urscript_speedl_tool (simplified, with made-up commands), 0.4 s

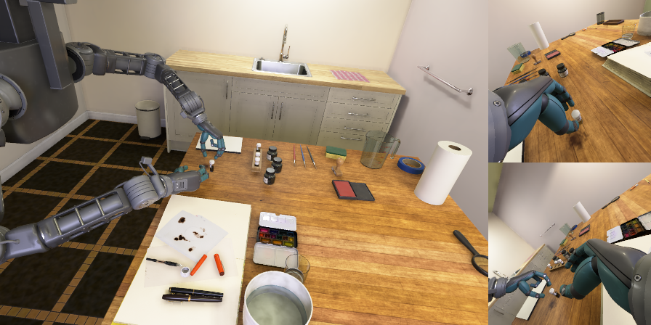R -123 551 812, 5 27 96, 100 0 -5, 35, tips 15 21 124, 23 71 125, 7 72 125, -10 40 66. L -84 619 1025, -4 96 -26, -99 0 15, 31, tips 15 -24 124, 23 -70 125, 6 -70 125, -10 -41 66. Base. Camera 1594, 5 53 85, 100 -8 0

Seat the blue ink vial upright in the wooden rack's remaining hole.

right: speedl(in_tool([0.000, 0.000, 0.000, 0.00, 0.00, 0.00]), a=5)
right: rq_move(161)
right: set_thumb([0.000, 0.000, 0.000])
right: set_index([0.000, 0.000, 0.000])
right: set_middle([0.000, 0.000, 0.000])
right: set_ring([0.000, 0.000, 0.000])
left: speedl(in_tool([0.004, -0.016, 0.036, 0.00, 0.00, 0.00]), a=5)
left: rq_move(183)
left: set_thumb([0.000, 0.008, 0.000])
left: set_index([0.000, 0.003, -0.001])
left: set_middle([0.002, 0.000, 0.000])
left: set_ring([0.000, 0.000, 0.000])
set_base([0.000, 0.000, 0.000])
